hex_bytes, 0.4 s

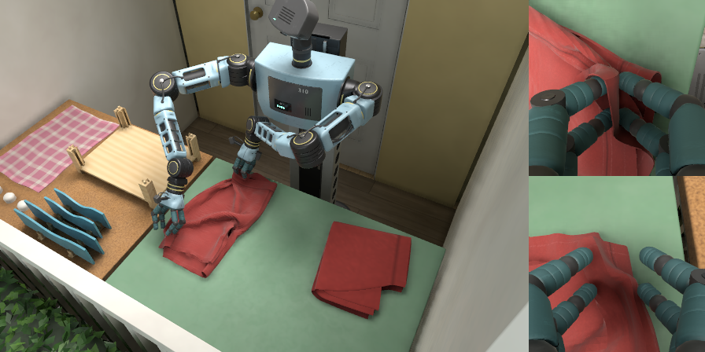R -414 1219 882, -30 74 -60, -85 8 52, 38, tips 19 -28 131, 19 27 131, -19 27 131, -19 -27 131. L -160 1238 1147, -35 91 -21, 41 35 84, 0, tips 19 7 128, 19 -7 129, -19 -6 129, -19 7 129. Base. Camera 1282, -4 74 67, 100 6 0

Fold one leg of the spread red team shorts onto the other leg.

A2C6D46037E17F07BF2788006A380280096680280096380280069C802800800800800800800FFF800800800800800800800800800800800800800800800
